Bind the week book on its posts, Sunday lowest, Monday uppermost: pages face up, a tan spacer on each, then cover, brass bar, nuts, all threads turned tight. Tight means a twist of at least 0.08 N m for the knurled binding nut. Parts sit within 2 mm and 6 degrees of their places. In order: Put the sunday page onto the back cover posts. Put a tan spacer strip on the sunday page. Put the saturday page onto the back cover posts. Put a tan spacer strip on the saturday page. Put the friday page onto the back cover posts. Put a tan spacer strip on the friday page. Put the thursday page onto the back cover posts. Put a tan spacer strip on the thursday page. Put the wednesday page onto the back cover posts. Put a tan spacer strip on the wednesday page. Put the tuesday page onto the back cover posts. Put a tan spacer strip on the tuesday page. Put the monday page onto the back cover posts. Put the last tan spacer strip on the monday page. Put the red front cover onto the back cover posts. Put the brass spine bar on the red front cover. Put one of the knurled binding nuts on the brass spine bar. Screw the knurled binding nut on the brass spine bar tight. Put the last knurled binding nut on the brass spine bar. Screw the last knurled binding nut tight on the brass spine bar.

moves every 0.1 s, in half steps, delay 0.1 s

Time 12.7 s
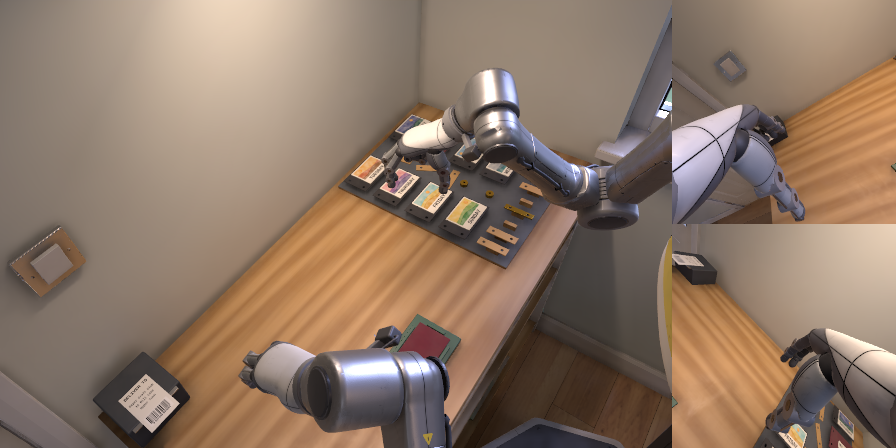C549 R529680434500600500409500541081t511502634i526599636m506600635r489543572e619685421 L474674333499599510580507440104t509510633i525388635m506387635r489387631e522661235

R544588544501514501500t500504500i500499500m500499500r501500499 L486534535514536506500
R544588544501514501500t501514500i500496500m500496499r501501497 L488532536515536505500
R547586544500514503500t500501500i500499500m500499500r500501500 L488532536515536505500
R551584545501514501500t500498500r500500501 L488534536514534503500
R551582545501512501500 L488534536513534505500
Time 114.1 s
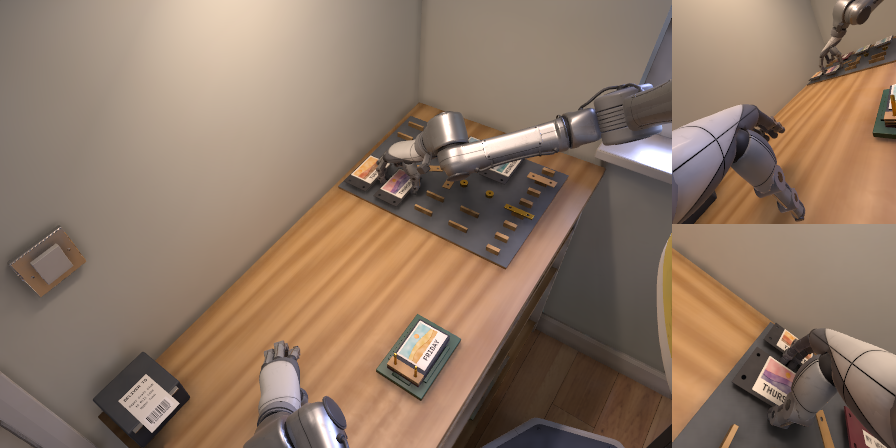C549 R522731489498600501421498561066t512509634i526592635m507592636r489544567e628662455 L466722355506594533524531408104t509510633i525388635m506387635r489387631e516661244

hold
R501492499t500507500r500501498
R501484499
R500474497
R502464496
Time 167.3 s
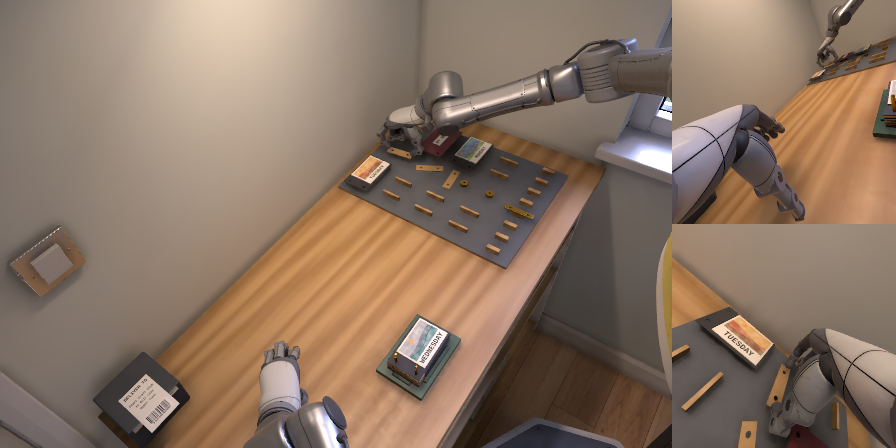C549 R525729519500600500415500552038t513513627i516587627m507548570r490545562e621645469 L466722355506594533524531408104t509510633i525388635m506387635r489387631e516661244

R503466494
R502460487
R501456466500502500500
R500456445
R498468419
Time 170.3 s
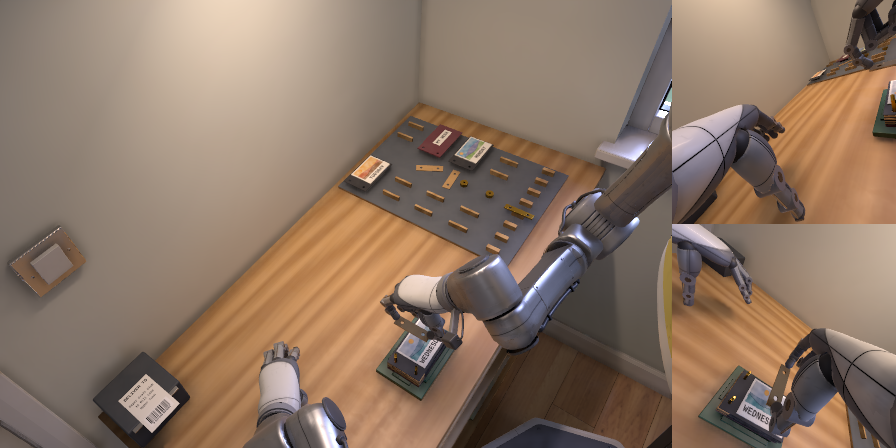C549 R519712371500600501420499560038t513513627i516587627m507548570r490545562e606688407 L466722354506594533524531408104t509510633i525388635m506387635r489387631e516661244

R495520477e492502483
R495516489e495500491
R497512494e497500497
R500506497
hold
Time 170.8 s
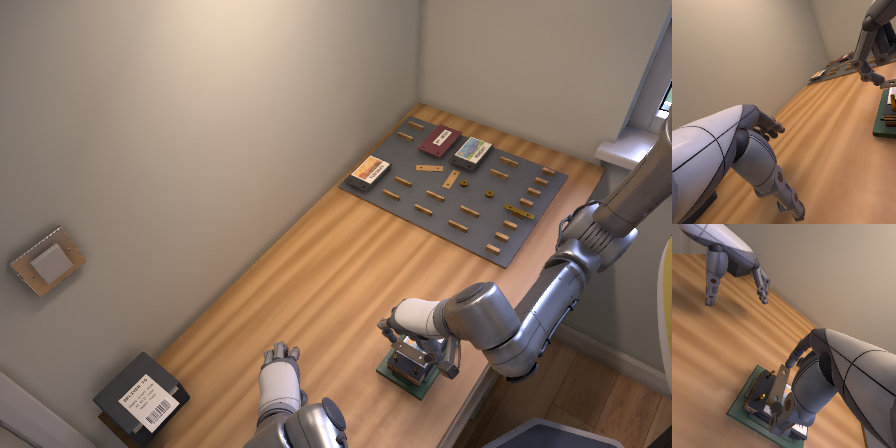C549 R517717366500600501420500560038t513513627i516587627m507548570r490545562e605688404 L466722354506594533524531408104t509510633i525388635m506387635r489387631e516661244

R501500501
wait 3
R503498500
R504498502
R504500502
R503500503
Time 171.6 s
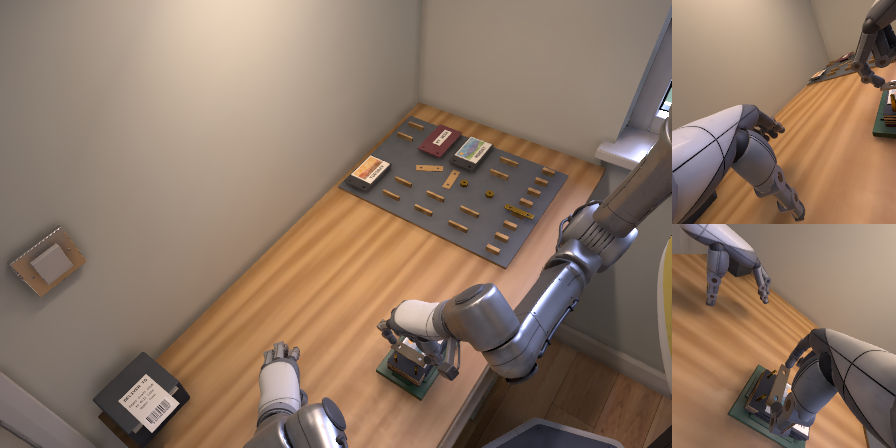C549 R517717366500600500420500560038t513513627i516587627m507548570r490545562e605688404 L466722354506594533524531408104t509510633i525388635m506387635r489387631e516661244

hold
hold
hold
R500500497
R497502491500502500500
R495502489
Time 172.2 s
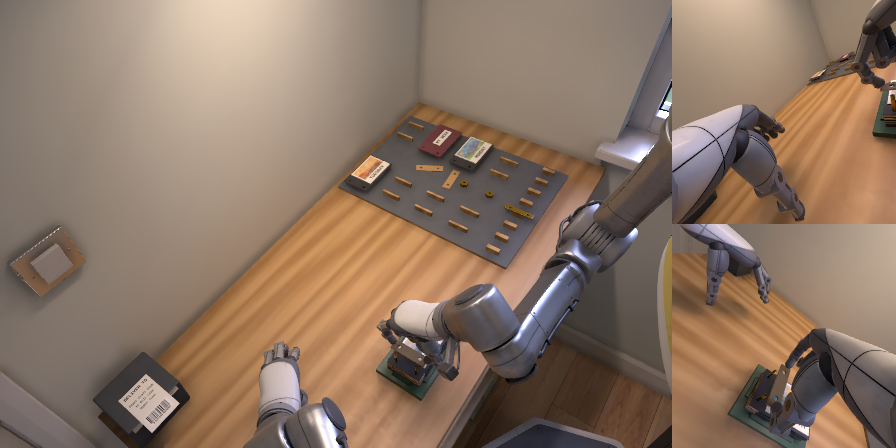C549 R517717366500600501420500561038t513513627i516587627m507548570r490545562e604688403 L466722354506594533524531408104t509510633i525388635m506387635r489387631e516661244

R495500489
R496502493
R499502496
R501502499499502501500
R503504500
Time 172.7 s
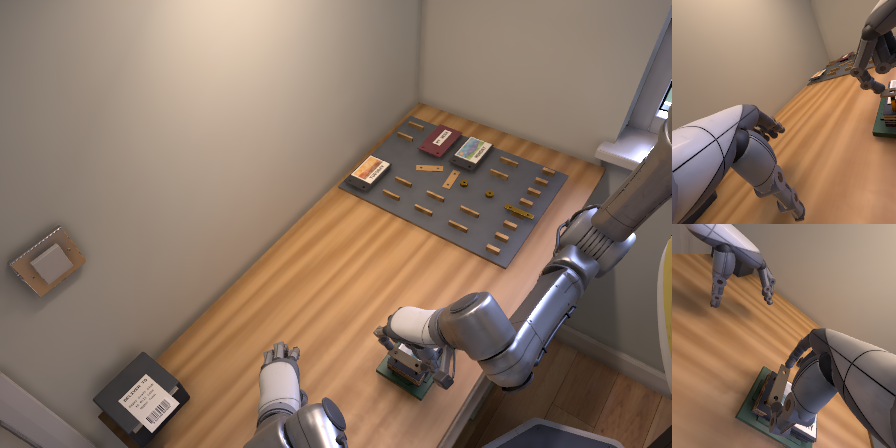C549 R515718364500600500421500562038t513513627i516587627m507548570r490545562e603688401 L466722354506594533524531408104t509510633i525388635m506387635r489387631e516661244

R501502499500500500500
R500500500
R500500503
R501500504
R506500503
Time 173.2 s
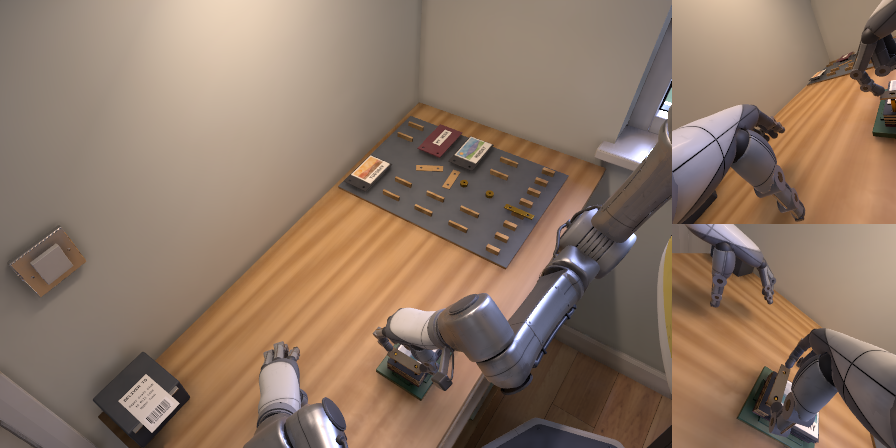C549 R515719364500600500421500561038t513513627i516587627m507548570r490545562e603688401 L466722354506594533524531408104t509510633i525388635m506387635r489387631e516661244

R507500499
R504502499
R500502500
hold
R501500501
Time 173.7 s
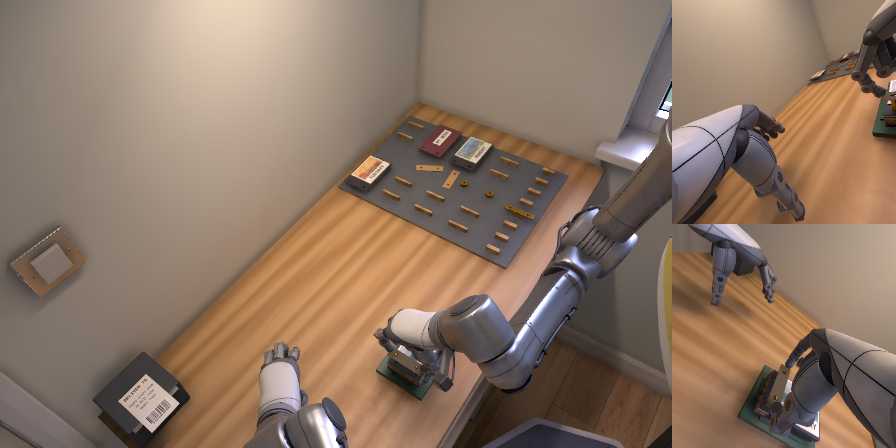C549 R515720364500600500421500561038t513514627i516587627m507548570r490545562e603689401 L466722354506594533524531408104t509510633i525388635m506387635r489387631e516661244

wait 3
R500500500
R501500501
R503500503
hold
R506500500
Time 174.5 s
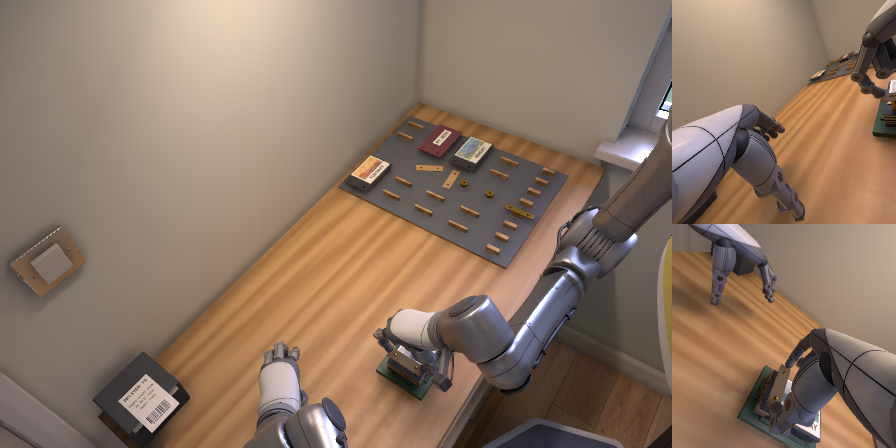C549 R515720364500600500421500561038t513514627i516587627m507548570r490545562e604689401 L466722354506594533524531408104t509510633i525388635m506387635r489387631e516661244

R504502499
R500502500
hold
R501502501
hold
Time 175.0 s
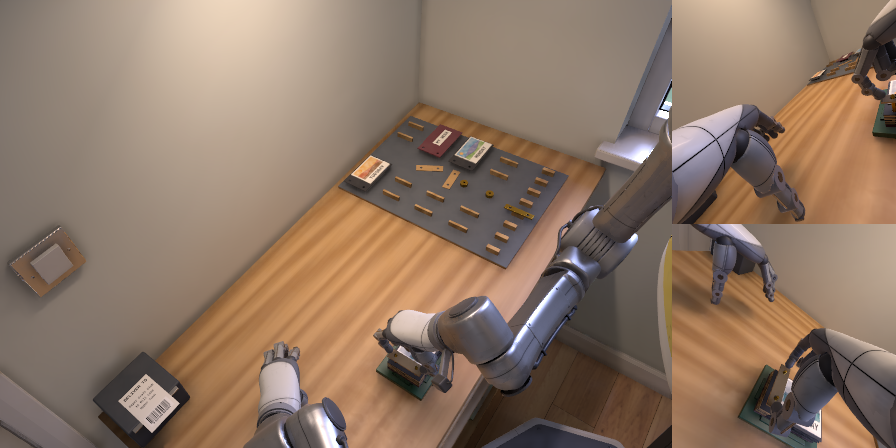C549 R515721364500600500421500561038t513514627i516587627m507548570r490545562e604689401 L466722354506594533524531408104t509510633i525388635m506387635r489387631e516661244

R504502502
R504502502
R503504500
R501510501e496498507
R501514501
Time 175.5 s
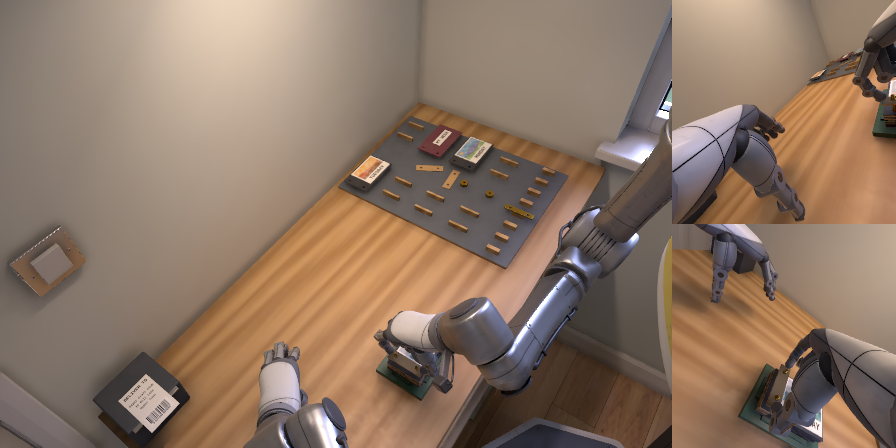C549 R515722364500600500421500561038t513514627i516587627m507548570r490545562e604689401 L466722354506594533524531408104t509510633i525388635m506387635r489387631e516661244

R501514501
R503512500
hold
hold
hold
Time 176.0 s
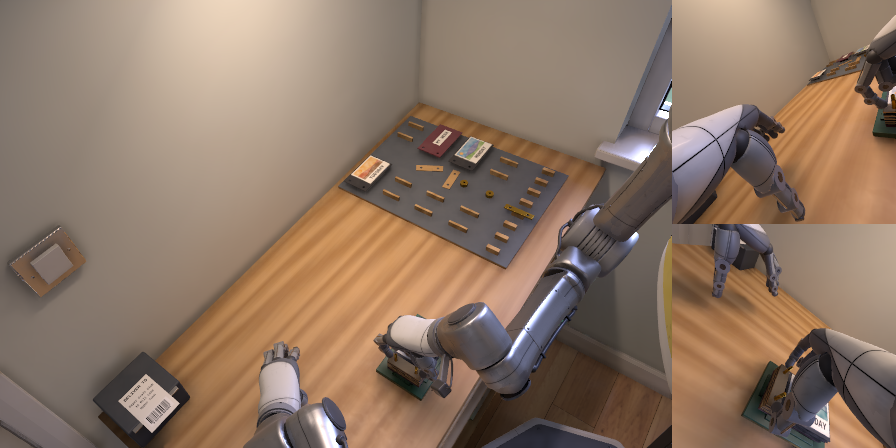C549 R515725364500600500421500561038t513513627i516587627m507548570r490545562e604689402 L466722354506594533524531408104t509510633i525388635m506387635r489387631e516661244

Rt500504500i500497500
R501496501t500501500i500499500
Rt500499501i500501501
R503494500i500501501
R503488500t499498502i500502502m500500501
R503480500t499496504i500505505m500499505r500499504
R501468501t499497505i500505506m500500506r500499506
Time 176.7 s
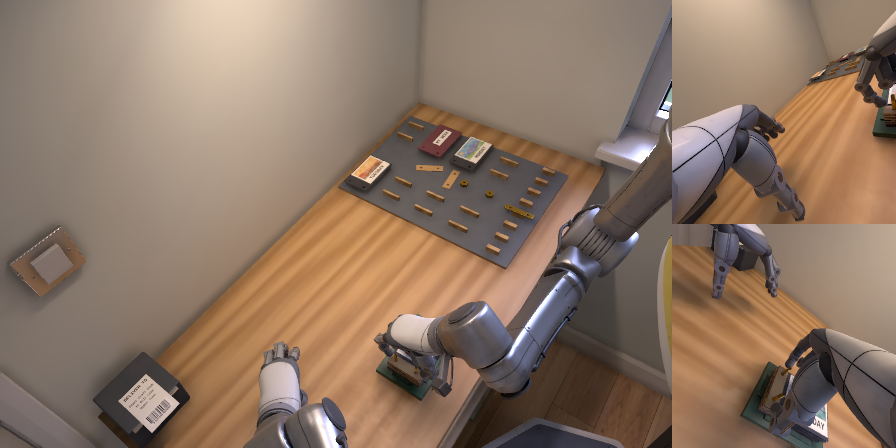C549 R515723364500600500421500561041t513512628i516589629m507548570r490545562e604689401 L466722354506594533524531408104t509510633i525388635m506387635r489387631e516661244

R501458501m500500506r500499506
R503454500m500500505r500500505e483498500
R503456500t500499501m500499504e482498501
R501472501t500499500
hold
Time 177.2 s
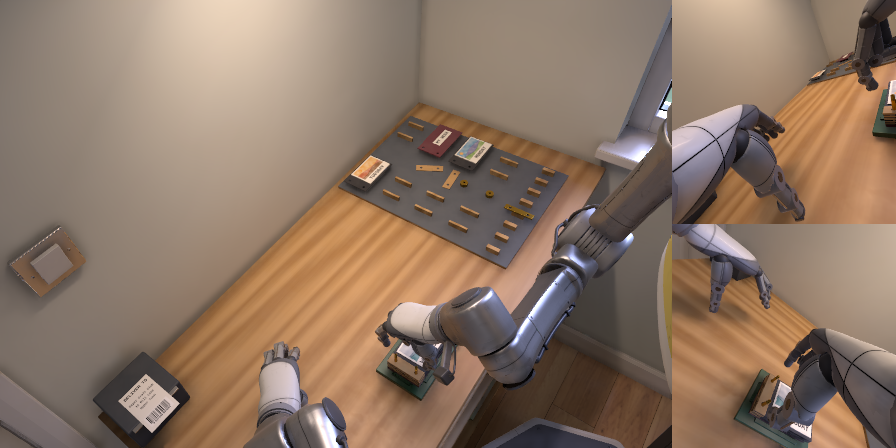C549 R515713364500600500421500561045t512509633i516593634m507547579r490544571e601688401 L466722354506594533524531408104t509510633i525388635m506387635r489387631e516661244

Rm500500501
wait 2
Rt500498500i501503501m500500504
Rt499492502i504509502m499505524
Rt498486501i506513501m499530546
Rt498486500i506511500m500557547
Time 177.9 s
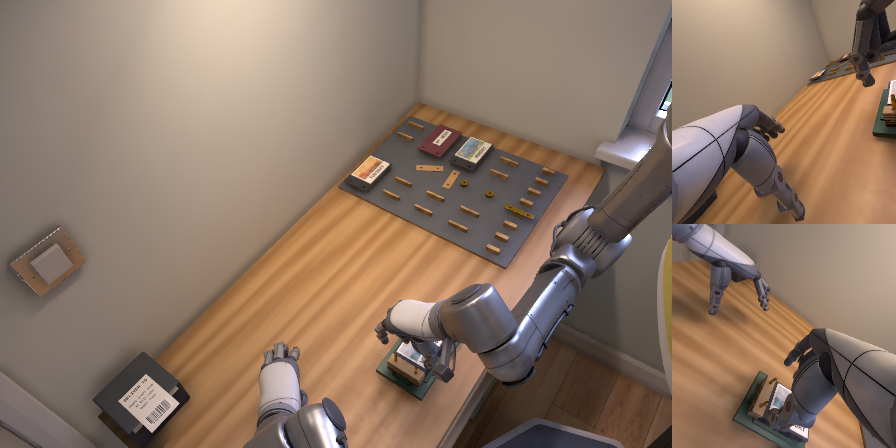C549 R515712364500600500421500561055t511503634i518601636m506548597r490544571e601688401 L466722354506594533524531408104t509510633i525388635m506387635r489387631e516661244

Rt498490498i506507499m501556527
Rt499495499i504506499m502533506
Rm501515500
hold
hold
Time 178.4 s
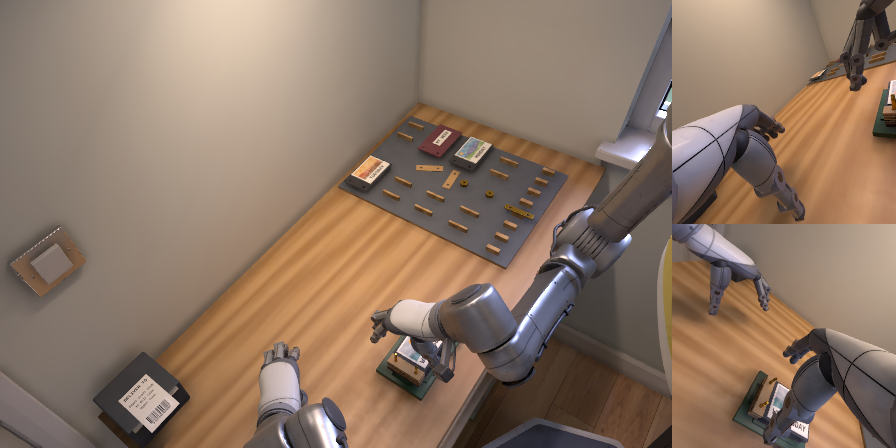C549 R515712364500600500421500561104t509490633i526613635m507611635r490544571e601688401 L466722354506594533524531408104t509510633i525388635m506387635r489387631e516661244

R502500523t501506501i500495501m500493500
R500500547t501509501i500491501m500489500
R498502571t502511500i500490500m500488500
R495502588t502510500i500490500m500495500e517488561
R494504599t501503500i500497500m500495500e518484571
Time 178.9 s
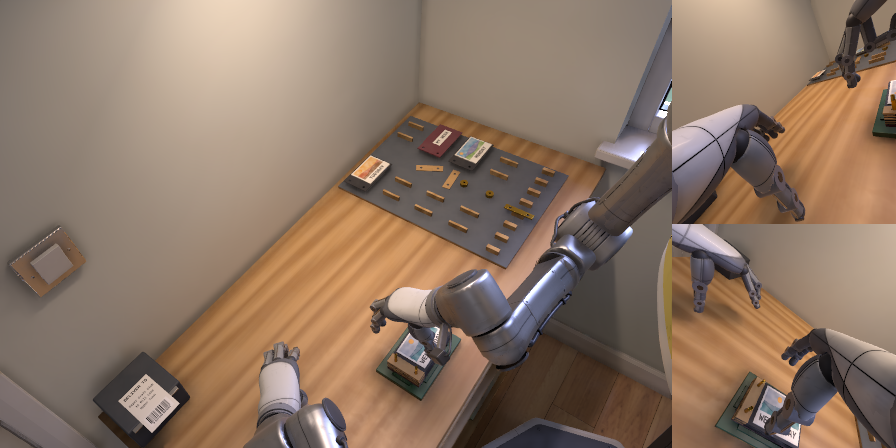C549 R514713375500600500421500561084t510501634i525602636m507601635r490544571e604687410 L466722354506594533524531408104t509510633i525388635m506387635r489387631e516661244

R494504605t500503500i500496500e521482571
R494504607t500506500i500498500m500497500e524480569
R496502606t500501500i500501500e524476566
R496504606t500501500i500501500e522474564
R494504607t500498500i500499500e521472563
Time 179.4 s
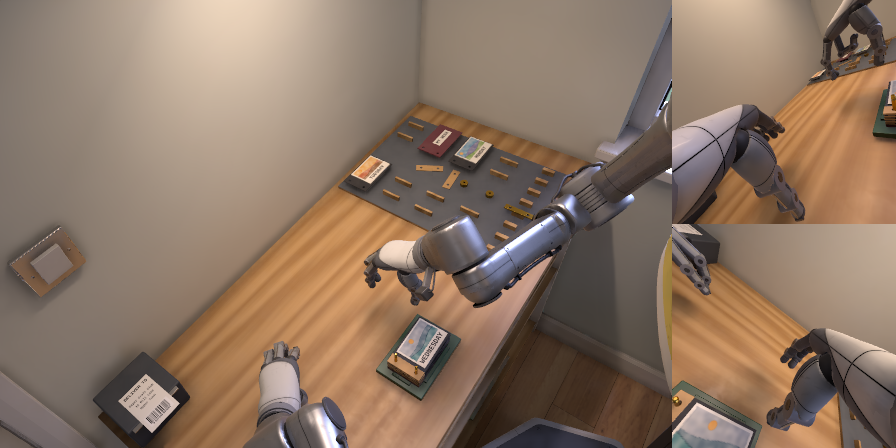C549 R512714404500600500421500561075t511506634i525599636m507597635r490544571e611681429 L466722354506594533524531408104t509510633i525388635m506387635r489387631e516661244

R493502606e520470559
R493502606e518468554
R493504606503500503500e516468551
R493504606e514468550
R496504606e510466546
